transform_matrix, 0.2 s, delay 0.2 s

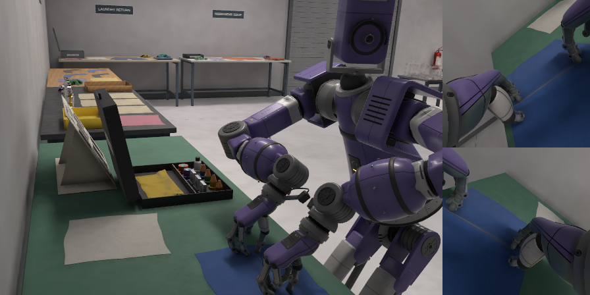R 423 111 15, 1 0 -100, 100 -6 1, 23, tips 15 28 124, 24 58 125, 6 75 125, -10 40 65. L 431 285 15, 0 0 -100, -100 6 0, 25, tips 15 -23 124, 23 -57 124, 6 -68 124, -10 -42 57. Base. Camera 846 1008 556, -34 -90 -27, -94 34 3
right matrix: 0.057 0.998 0.006 0.423 0.998 -0.057 0.005 0.111 0.005 0.005 -1.000 0.015; gripper: 0.023; thumb: 0.015 0.028 0.124; index: 0.024 0.058 0.125; middle: 0.006 0.075 0.125; ring: -0.010 0.040 0.065
left matrix: -0.062 -0.998 0.002 0.431 -0.998 0.062 0.003 0.285 -0.003 -0.002 -1.000 0.015; gripper: 0.025; thumb: 0.015 -0.023 0.124; index: 0.023 -0.057 0.124; middle: 0.006 -0.068 0.124; ring: -0.010 -0.042 0.057
base: 0.000 0.000 0.000

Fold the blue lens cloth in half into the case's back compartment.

right matrix: 0.053 0.999 -0.001 0.422 0.999 -0.053 0.002 0.111 0.002 -0.001 -1.000 0.012; gripper: 0.019; thumb: 0.015 0.032 0.124; index: 0.024 0.059 0.125; ring: -0.010 0.040 0.066
left matrix: -0.060 -0.998 0.005 0.432 -0.998 0.060 0.003 0.286 -0.003 -0.005 -1.000 0.012; gripper: 0.002; thumb: 0.016 -0.038 0.121; index: 0.022 -0.050 0.123; middle: 0.006 -0.061 0.123; ring: -0.010 -0.043 0.056
